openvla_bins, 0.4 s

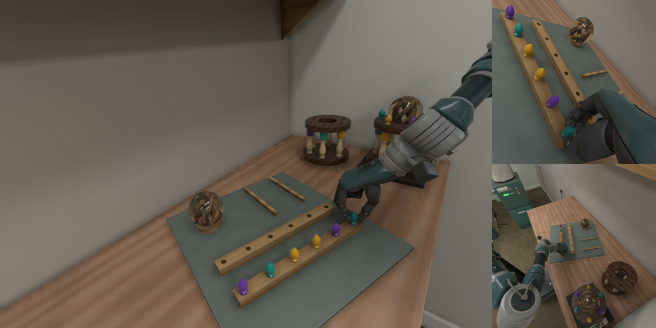R 249 116 547, 8 90 44, -91 -11 40, 10, tips 15 34 124, 24 60 126, 6 58 125, -10 40 63, -21 39 56. Base. Camera 421, -9 -89 -44

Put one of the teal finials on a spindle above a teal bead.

128 98 127 128 133 130 0 128 128 128 128 128 128 128 128 128 128 128 126 128 128 127 128 128 128
